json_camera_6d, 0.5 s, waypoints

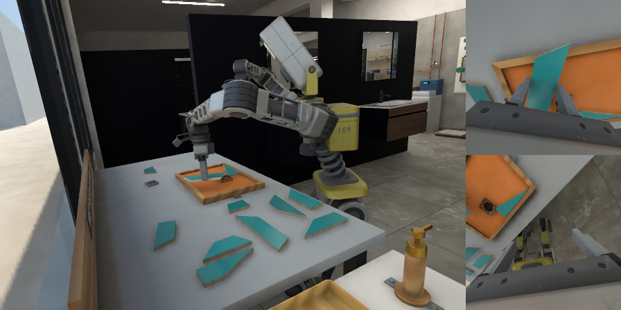R 55 -186 1247, 8 96 25, 8 -26 96, 110. L -105 71 1010, 9 96 25, -7 -24 97, 49. Base. Camera 386, -8 -96 -25
{"right": {"position": [0.055, -0.186, 1.247], "rotation": [-0.993, 0.061, 0.098, 0.079, -0.261, 0.962], "gripper": 0.110}, "left": {"position": [-0.105, 0.071, 1.010], "rotation": [-0.994, 0.099, -0.042, -0.065, -0.243, 0.968], "gripper": 0.049}, "base": [0.000, 0.000, 0.000]}

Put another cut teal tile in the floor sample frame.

{"right": {"position": [0.056, -0.185, 1.247], "rotation": [-0.993, 0.061, 0.098, 0.079, -0.260, 0.962], "gripper": 0.110}, "left": {"position": [-0.100, 0.036, 1.148], "rotation": [-0.912, 0.171, -0.372, -0.401, -0.199, 0.894], "gripper": 0.040}, "base": [0.000, 0.000, 0.000]}
